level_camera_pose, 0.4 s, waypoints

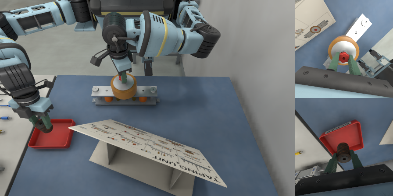R -382 543 220, -5 95 -32, 99 1 -13, 38. L -85 465 399, 0 100 0, -44 0 90, 28. Base. Camera 652, 3 84 54, 100 -4 0
R405636305495595468599501487038 L479616350500600500456500590028 B500500500

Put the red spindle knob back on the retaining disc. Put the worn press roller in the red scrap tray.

R405636305495595468599501487028 L479617349500600500456500590044
